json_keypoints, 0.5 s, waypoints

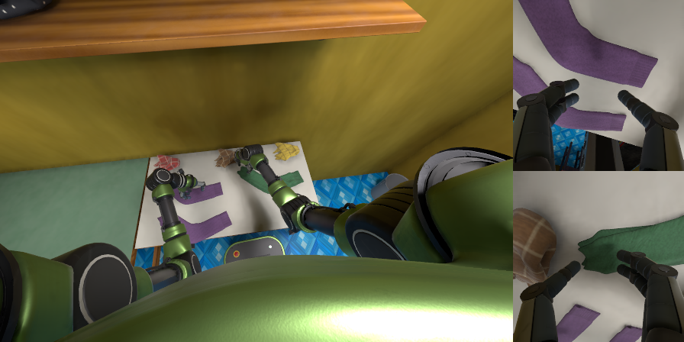R 577 -31 57, 0 0 -100, -72 -69 0, 52, tips 0 -35 145, 12 34 147, -12 34 146. L 451 240 112, 0 0 -100, 27 -96 0, 56, tips 0 37 145, 12 -36 146, -12 -36 146. Base. Head -11 63. Camera 96 -11 945, 44 -9 -89, -19 -98 0
{"right": {"points": [576.2, -30.2, 176.8, 602.8, -5.5, 56.8, 550.8, -55.6, 56.7], "thumb": [0.0, -35.0, 145.4], "index": [11.5, 34.2, 146.8], "middle": [-11.5, 34.4, 146.3]}, "left": {"points": [451.8, 240.7, 231.9, 461.5, 203.5, 112.0, 441.0, 276.8, 111.8], "thumb": [0.0, 37.3, 145.2], "index": [11.5, -35.8, 146.4], "middle": [-11.5, -36.0, 146.5]}, "base": [0.0, 0.0, 0.000], "head": [-0.192, 1.098]}

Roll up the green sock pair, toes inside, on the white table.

{"right": {"points": [582.1, -14.0, 135.7, 598.9, 2.8, 12.7, 547.3, -47.0, 20.0], "thumb": [0.0, -35.5, 145.4], "index": [11.5, 34.1, 146.9], "middle": [-11.5, 34.4, 146.2]}, "left": {"points": [452.0, 240.6, 231.9, 461.8, 203.2, 112.1, 441.2, 276.8, 111.8], "thumb": [0.0, 37.9, 145.3], "index": [11.5, -36.3, 146.4], "middle": [-11.5, -36.2, 146.6]}, "base": [0.1, 0.2, 0.000], "head": [-0.193, 1.098]}
